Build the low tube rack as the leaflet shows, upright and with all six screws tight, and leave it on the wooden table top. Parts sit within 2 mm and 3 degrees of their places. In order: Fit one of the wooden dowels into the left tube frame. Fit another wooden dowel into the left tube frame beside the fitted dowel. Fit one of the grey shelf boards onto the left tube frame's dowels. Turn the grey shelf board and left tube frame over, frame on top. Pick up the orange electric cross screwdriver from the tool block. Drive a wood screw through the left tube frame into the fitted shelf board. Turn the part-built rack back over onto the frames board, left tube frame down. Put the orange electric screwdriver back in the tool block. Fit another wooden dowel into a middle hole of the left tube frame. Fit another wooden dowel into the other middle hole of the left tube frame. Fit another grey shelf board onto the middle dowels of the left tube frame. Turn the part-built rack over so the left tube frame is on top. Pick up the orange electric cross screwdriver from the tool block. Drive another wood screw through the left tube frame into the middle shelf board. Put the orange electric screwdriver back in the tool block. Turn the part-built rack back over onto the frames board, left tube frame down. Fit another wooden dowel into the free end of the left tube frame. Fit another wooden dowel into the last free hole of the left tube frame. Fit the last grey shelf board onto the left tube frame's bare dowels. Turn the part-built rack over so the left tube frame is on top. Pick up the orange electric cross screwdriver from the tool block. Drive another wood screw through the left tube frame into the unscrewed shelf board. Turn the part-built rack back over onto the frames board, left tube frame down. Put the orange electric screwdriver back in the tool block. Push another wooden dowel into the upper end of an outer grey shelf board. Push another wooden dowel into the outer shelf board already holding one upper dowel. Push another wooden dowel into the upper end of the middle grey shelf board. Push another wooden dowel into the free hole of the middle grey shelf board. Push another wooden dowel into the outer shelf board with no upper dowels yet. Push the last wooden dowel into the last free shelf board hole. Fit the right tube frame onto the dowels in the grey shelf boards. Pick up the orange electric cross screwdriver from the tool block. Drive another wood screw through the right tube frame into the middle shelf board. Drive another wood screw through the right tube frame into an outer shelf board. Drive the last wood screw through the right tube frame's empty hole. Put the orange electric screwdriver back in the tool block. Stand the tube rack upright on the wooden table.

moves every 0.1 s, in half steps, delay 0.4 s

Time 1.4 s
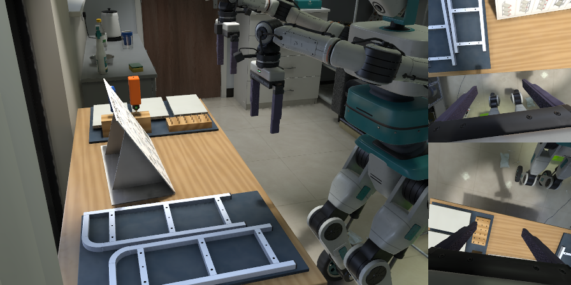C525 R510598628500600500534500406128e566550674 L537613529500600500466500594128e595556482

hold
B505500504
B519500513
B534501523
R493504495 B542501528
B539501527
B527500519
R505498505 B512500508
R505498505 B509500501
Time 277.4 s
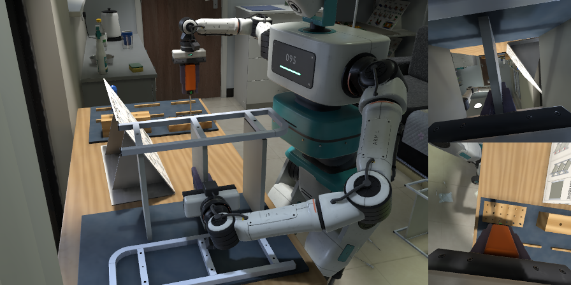C525 R473629648501600498403500474042e545567670 L489631489475500597403502475012e577607420

R500482502
R502494500
hold
hold
hold
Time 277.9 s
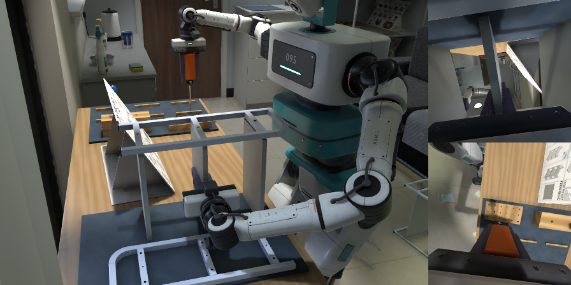C525 R473618649501600498403500474042e544567670 L489631489475500597403502475012e577606420

R503490482496502499500
R505482460494504499500e494488499
R511470433491508496500
R515460407487510495500
R516452393487512495500
R519450388487514495500
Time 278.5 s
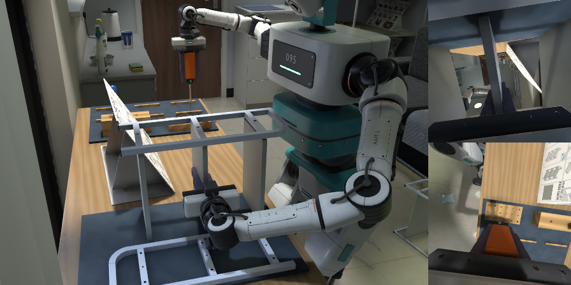C525 R474617647501600496403500474042e543567670 L489631489475500597403502475012e577606420

R519448386487514495500
R521448386486512497500e442504485
R521448386486512497500e434506482
R523446388488512498500
R525446389492512499500
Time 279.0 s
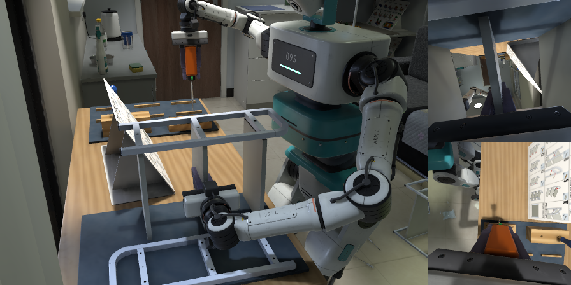C525 R477606622504599486401501484042e535565668 L489631489475500597403502475012e577606420

R525446389492512499500
R527446391494512499500
R529444391496512499500e404470427
R529444391496512499500
R530444394498512498500
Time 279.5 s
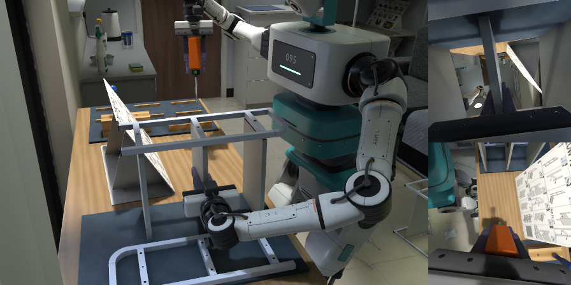C525 R483592591503597477400502496042e515565662 L489631489475500597403502475012e577606420

R534446394500512498500
R538448395500512498500e449432393
R540448398503512496500e472420401
R541448400505512495500e490412402
R543450400505512493500e499420396
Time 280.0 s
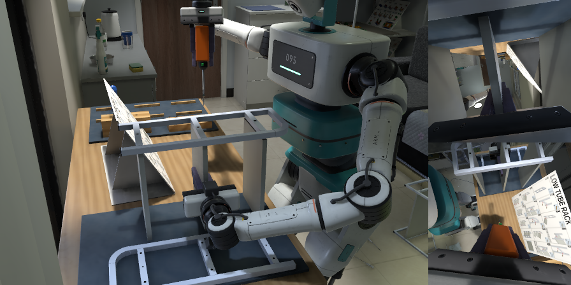C525 R491578561501597475400503508042e489556640 L489631489475500597403502475012e577606420

R547452401506514491500e504434391
R549454399506514489500e513442386
R554460398508514487500e524448384
R558472399510514490500e534456384
R559482401511514494500e544464386
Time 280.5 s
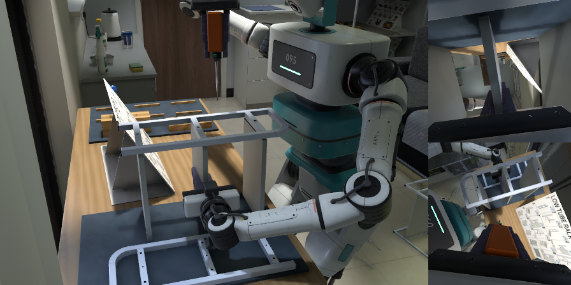C525 R502564533503598480402507519042e482534610 L489631489475500597403502475012e577607420

R556500409512516502500e553470392
R550516420513514508500e559476403
R535520443510510512500
R521518465506506513500
R507510485502502509500
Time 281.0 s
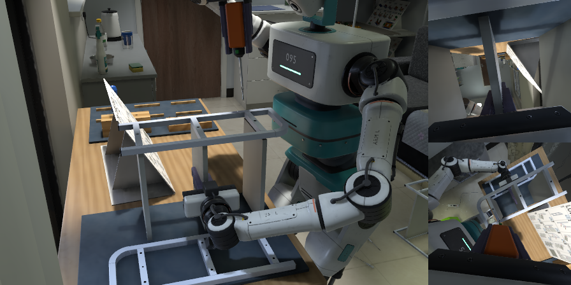C525 R517555505510599490407513534042e490521576 L489631489475500597403502475012e577606420

hold
R500496502
hold
hold
hold
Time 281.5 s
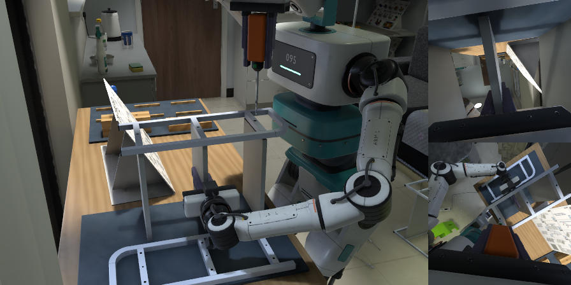C525 R526560491500600499409501542042e502517559 L489631489475500597403502475012e577606420

hold
hold
hold
hold
hold
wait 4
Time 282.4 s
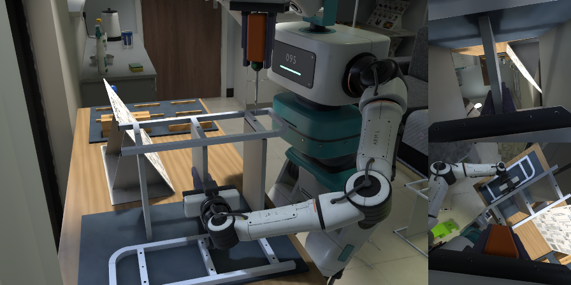C525 R526560491501600498409501542042e501517559 L489631489475500597403502475012e577606420

hold
hold
hold
hold
hold
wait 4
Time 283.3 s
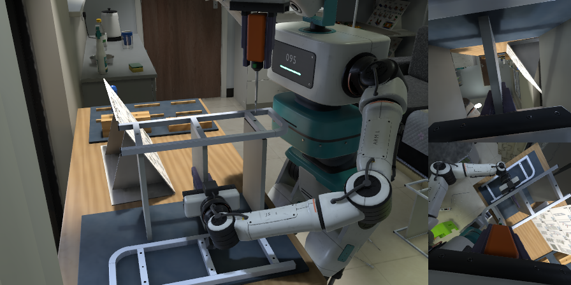C525 R526560491501600498409501542042e501517559 L489631489475500597403502475012e577606420

hold
hold
hold
hold
hold
hold
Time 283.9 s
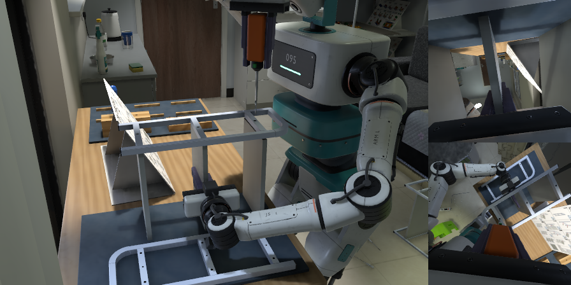C525 R526560491501600498409501542042e501517559 L489631489475500597403502475012e577606420

hold
hold
hold
hold
hold
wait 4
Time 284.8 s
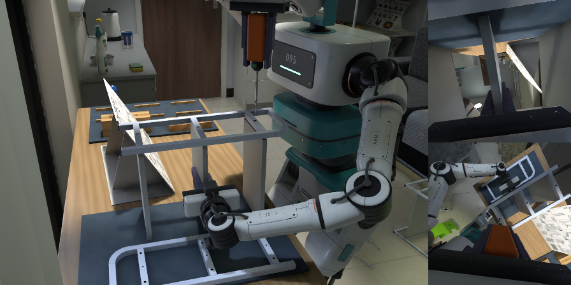C525 R526560491501600498409501542042e501517559 L489631489475500597403502475012e577606420

hold
hold
hold
hold
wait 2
R500500500
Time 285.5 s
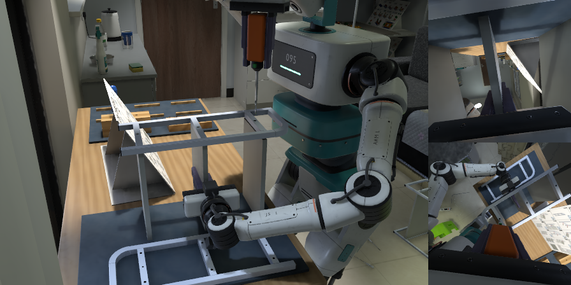C525 R526560491501600498409501542042e501517559 L489631489475500597403502475012e577606420

R500504500
R500506502
R500506502498502500500
R500506500
R500506500
R502506502
